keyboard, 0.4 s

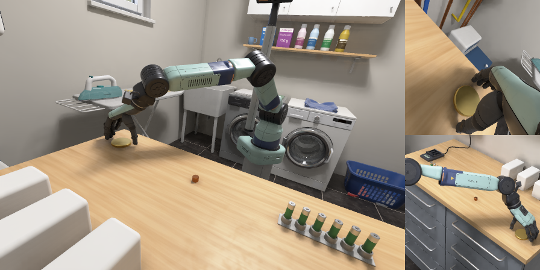R -249 291 600, 0 100 0, -97 0 23, 88, tips 15 -5 124, 21 98 126, 4 99 126, -12 99 122, -27 97 106. Camera 313, 4 38 92, 99 -11 0

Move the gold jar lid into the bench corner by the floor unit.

> d16 r70 w10
